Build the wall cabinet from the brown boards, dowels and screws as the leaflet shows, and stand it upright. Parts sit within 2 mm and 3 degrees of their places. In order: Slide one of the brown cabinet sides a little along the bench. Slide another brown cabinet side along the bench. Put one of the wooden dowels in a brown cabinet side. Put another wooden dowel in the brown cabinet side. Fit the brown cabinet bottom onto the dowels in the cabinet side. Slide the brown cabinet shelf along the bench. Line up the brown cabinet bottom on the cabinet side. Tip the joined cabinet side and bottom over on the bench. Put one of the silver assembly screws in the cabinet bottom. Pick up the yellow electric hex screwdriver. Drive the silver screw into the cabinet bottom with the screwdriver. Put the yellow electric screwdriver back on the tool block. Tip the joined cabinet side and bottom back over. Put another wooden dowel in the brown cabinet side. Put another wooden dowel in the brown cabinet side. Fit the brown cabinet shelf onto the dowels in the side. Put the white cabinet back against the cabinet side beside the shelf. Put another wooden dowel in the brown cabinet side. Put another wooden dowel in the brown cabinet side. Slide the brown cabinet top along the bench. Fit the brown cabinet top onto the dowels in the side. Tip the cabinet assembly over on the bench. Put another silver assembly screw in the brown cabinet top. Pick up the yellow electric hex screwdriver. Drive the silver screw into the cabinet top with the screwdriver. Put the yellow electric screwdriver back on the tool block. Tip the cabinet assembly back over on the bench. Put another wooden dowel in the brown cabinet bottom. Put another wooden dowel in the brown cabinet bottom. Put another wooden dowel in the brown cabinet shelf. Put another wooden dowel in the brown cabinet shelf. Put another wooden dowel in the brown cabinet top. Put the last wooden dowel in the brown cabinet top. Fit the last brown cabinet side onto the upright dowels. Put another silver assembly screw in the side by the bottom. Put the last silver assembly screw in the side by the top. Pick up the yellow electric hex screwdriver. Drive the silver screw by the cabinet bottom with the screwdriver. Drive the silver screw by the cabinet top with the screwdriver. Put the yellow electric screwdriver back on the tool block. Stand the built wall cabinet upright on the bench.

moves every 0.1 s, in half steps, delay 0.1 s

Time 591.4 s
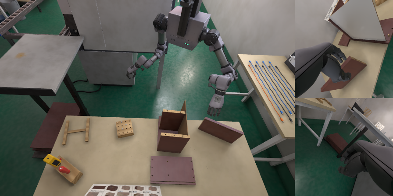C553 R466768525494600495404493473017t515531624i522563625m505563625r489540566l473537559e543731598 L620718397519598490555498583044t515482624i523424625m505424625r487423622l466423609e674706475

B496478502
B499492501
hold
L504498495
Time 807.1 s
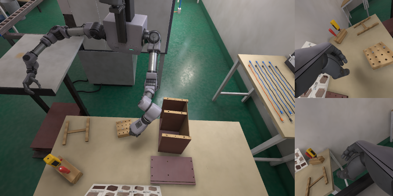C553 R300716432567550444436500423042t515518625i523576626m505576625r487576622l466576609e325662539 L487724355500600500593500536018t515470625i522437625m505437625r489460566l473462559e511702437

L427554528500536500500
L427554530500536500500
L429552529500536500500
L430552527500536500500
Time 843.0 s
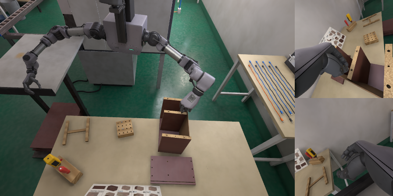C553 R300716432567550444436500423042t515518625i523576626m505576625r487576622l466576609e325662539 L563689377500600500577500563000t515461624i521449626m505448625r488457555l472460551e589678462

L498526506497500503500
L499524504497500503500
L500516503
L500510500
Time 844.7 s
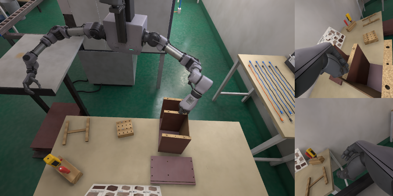C553 R300716432567550444436500423042t515518625i523576626m505576625r487576622l466576609e325662539 L563696378499600499577502563001t515465624i521451625m505446625r488457556l472460551e592677467

L500478497t500506500i502481498m500492500r500503506l500501504
L493480489501500498500t500503500i501488498r500503507l500501504
L486486483i500497499m500498500r500501506l500501505
L484498484503500500500t500499500i500502501r500500504l500501504
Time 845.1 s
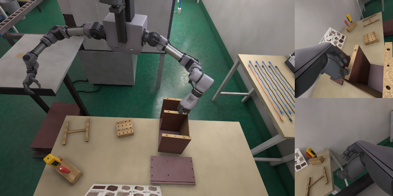C553 R300716432567550444436500423042t515518625i523576626m505576625r487576622l466576609e325662539 L562692377499600499577501563019t515470624i522434624m505438625r489460562l473461555e588680462

L492508494i500503501r500500503l500501503
L497514500501500498500t500499500l500501502
L497518500
L496522502
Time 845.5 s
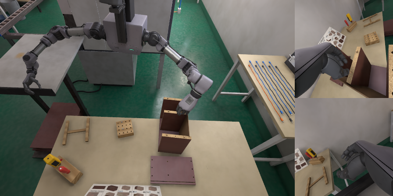C553 R300716432567550444436500423042t515518625i523576626m505576625r487576622l466576609e325662539 L560693375500600500577500563016t515469624i522437626m505437625r489460566l473462559e585682460

L496524502
L496526505
L495530503
L495534503t501500501
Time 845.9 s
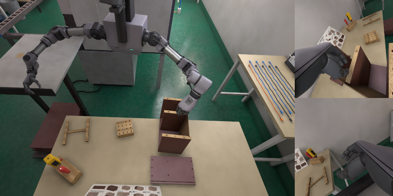C553 R300716432567550444436500423042t515518625i523576626m505576625r487576622l466576609e325662539 L561694376501600500577499564015t514468624i522438626m505437625r489460566l473463559e586682461

L493536505
L493538505
L491542505t501502502
L491544505
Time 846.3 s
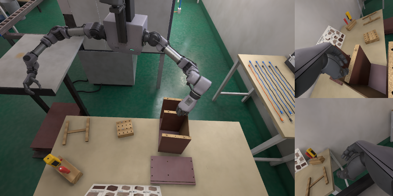C553 R300716431567549444436500423042t515518625i523576626m505576625r487576622l466576609e325663539 L561696376501600500577499564014t514467623i522438626m505437625r489460566l473463559e586683462

L491542505
L491542505t502503502
Lt502504502
hold
Lt502505502
hold
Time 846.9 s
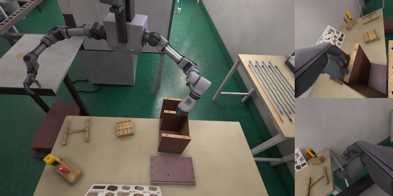C553 R300716431567549444436500423042t515518625i523576626m505576625r487576622l466576609e325663539 L561696376502600500577499564015t515467624i522438626m505437625r489460566l473463559e587683463

Lt502506502
L491538505
L492530504
L493520502
L496504499t502506503
L497488497t502506502i500499500m500499500
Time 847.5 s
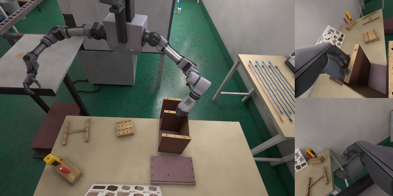C553 R300716432567550444436500423042t515518625i523576626m505576625r487576622l466576609e325663539 L560696376501600500577499563017t515470625i522438626m505437625r489460566l473463559e585683461

L488468498497502503500
L473454498496506502500t500500499
L439472498494512500500t499496499
L408500498493516502500t499496498
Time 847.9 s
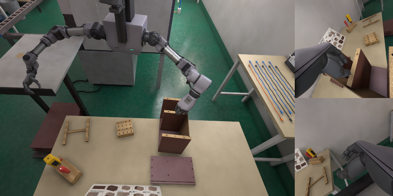C553 R300716432567550444436500423042t515518625i523576626m505576625r487576622l466576609e325662539 L556689375500600498579501561022t516473626i522437626m505437625r489460566l473463559e582684456

L397518502492518504500t499497499
L395522504492518504500
L401526506493518502500
L400532507492516501500
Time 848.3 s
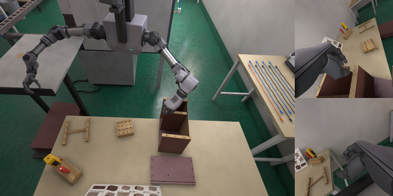C553 R300716432567550444436500423042t515518625i523576626m505576625r487576622l466576609e325662539 L534693375497600493586506550018t515470625i522437626m505436625r489460566l473463559e569696451

L402542511492514501500
L405548514492514501500
L415556515494512500500
L419564516497510497500
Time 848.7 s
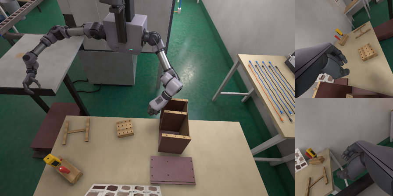C553 R300716432567550444436500423042t515518625i523576626m505576625r487576622l466576609e325662539 L513702378496599487591509540018t515470625i522437626m505436625r489460566l473463559e550710451

L425572518498510496500
L426572519500510494500
L426572519499510492500
L419566516501514490500
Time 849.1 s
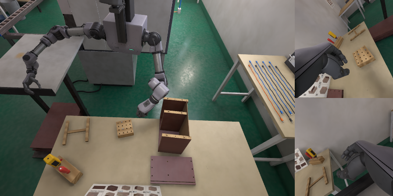C553 R300716432567550444436500423042t515518625i523576626m505576625r487576622l466576609e325662539 L497717382498599486594506533018t515470625i522437626m505436625r489460566l473463559e526721457

L411554506501520493500
L406540494500524494500
L404536484501528496500
L407536480505530497500
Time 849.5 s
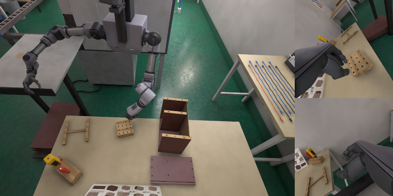C553 R300716432567550444436500423042t515518625i523576626m505576625r487576622l466576609e325662539 L478728383501599487598501518018t515470625i522437626m505436625r489460566l473463559e501720458

L412546484510534498500
L418558489513534500500
L432570497513530500500
L448572506513524500500
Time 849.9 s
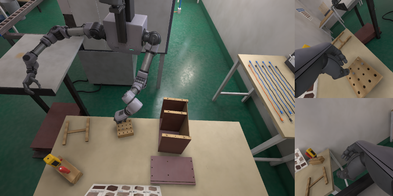C553 R300716432567550444436500423042t515518625i523576626m505576625r487576622l466576609e325662539 L459739380500600495600500494018t515470625i522437626m505436625r489460566l473463559e491713453

L470560508510516501500
L489538504
L500516500
L501506498
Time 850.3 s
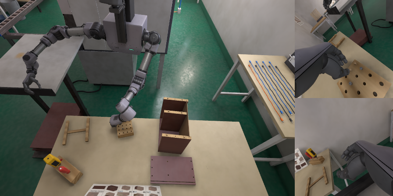C553 R300716432567550444436500423042t515518625i523576626m505576625r487576622l466576609e325662539 L454750381500600500599500484018t515470625i522437626m505436625r489460566l473463559e490711452

hold
hold
hold
hold
L504520501
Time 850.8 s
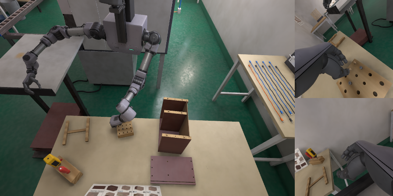C553 R300716432567550444436500423042t515518625i523576626m505576625r487576622l466576609e325662539 L454750381500600500599500484018t515470625i522437626m505436625r489460566l473463559e490711452

L509538502
L506536502
L502522501
L500510500
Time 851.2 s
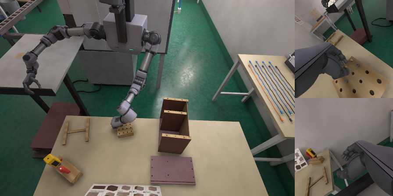C553 R300716432567550444436500423042t515518625i523576626m505576625r487576622l466576609e325662539 L455756382500600500599500484018t515470625i522437626m505436625r489460566l473463559e491712453

hold
Lt500498500i500502500m500501500
Lt500495500i499506500m500505500
hold
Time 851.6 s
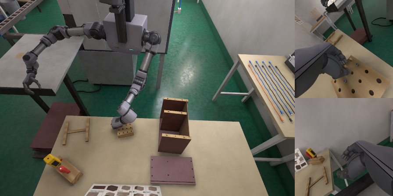C553 R300716432567550444436500423042t515518625i523576626m505576625r487576622l466576609e325662539 L455757381500600500599500484016t515469625i522438626m505437625r489460566l473463559e491712453

Lt500494500i499506500m500505500
Lt500494500i499506500m500505500
L499502502500500500500t500494499i499506499m500505500
Lt500493499i500505499m500505500
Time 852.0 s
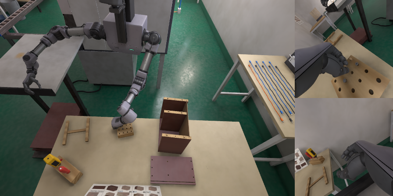C553 R300716432567550444436500423042t515518625i523576626m505576625r487576622l466576609e325662539 L455757381500600500599500484004t515464625i521445626m505444625r489460566l473463559e491712453

Lt500496499i500502499m500500499
Lt500494498i500503499m500501499r500500499l500500499
Lt501490496i500504498m500504497r500500497l500500497
Lt501490496i500505498
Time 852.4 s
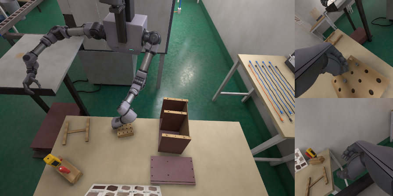C553 R300716432567550444436500423042t515518625i523576626m505576625r487576622l466576609e325662539 L455757381500600500599500484000t515461624i521448625m505444625r489460565l473463559e491712453

Lt501495498i500503499r500500497l500500497
Li500501500m500505498r500500497l500500498
Ll500500498
Lt500495499r500500497l500499498
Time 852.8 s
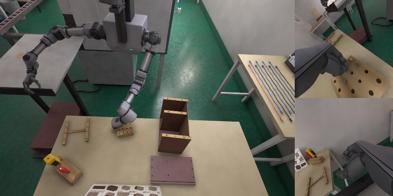C553 R300716432567550444436500423042t515518625i523576626m505576625r487576622l466576609e325662539 L455757382500600500599500484000t515460624i521449625m505445625r489460561l473462555e491712453

hold
hold
L500492500r500499499l500499499
L500484500
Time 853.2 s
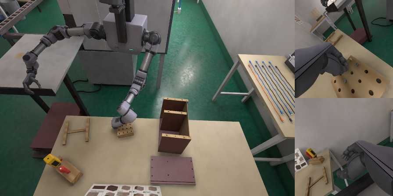C553 R300716432567550444436500423042t515518625i523576626m505576625r487576622l466576609e325662539 L455757382500600500599500484000t515460624i521449625m505445625r489460559l473462554e491712453

L498478499
L500474500r500499499l500499499
L500466500
L500460500t500494498r500499499
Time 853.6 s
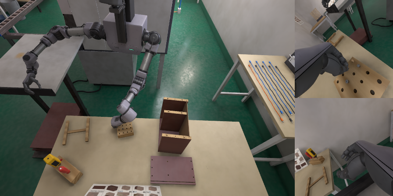C553 R300716432567550444436500423042t515518625i523576626m505576625r487576622l466576609e325662539 L455752382500600500599500484000t515460624i521449625m505445625r488458558l472460552e490712452

L500472500
hold
L500500500m500506497r500500499l500500499
hold
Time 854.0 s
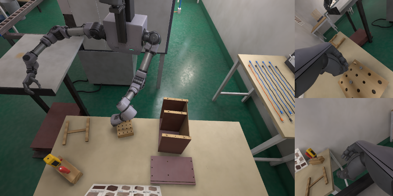C553 R300716432567550444436500423042t515518625i523576626m505576625r487576622l466576609e325662539 L455747382500600500599500484000t515460624i521449625m505445625r488458557l472460552e490711452

Lt500494498i500502499
Lr500499499 B495494500
Lt500493497 B485483500
B475471501
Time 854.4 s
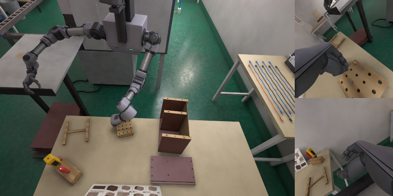C553 R299716433567549444436500423042t515518625i523576626m505576625r487576622l466576609e323662542 L454747382500600500599500484000t515460624i521450624m505445625r488457556l472460551e488711455

B468462501
Lm500507497 B464457500
B463457500
B465460501
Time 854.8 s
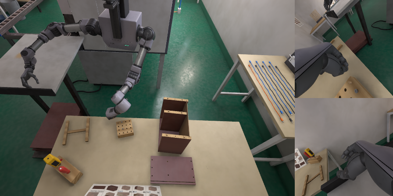C553 R285716451567550445436500423042t515518625i523576626m505576625r487576622l466576609e309662560 L440747400500600500599500484000t515460623i521450624m505445625r488457556l472460551e474711473

B470466501
B479476500
B489487500
hold
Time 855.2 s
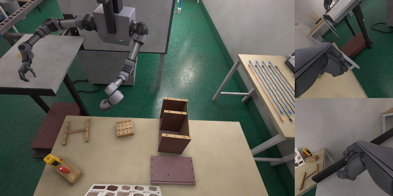C553 R274716465567550445436500423042t515518625i523576626m505576625r487576622l466576609e300662572 L430747415500600500599500484000t515460624i521450624m505445625r488457556l472460551e465711485

hold
hold
hold
hold
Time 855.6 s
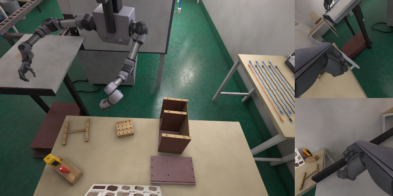C553 R275716464567550445436500423042t515518625i523576626m505576625r487576622l466576609e300662571 L430747414500600500599500484000t515460624i521450624m505445625r488457555l472460551e465711485

hold
hold
L523486491500494500500
L549470481500490500500
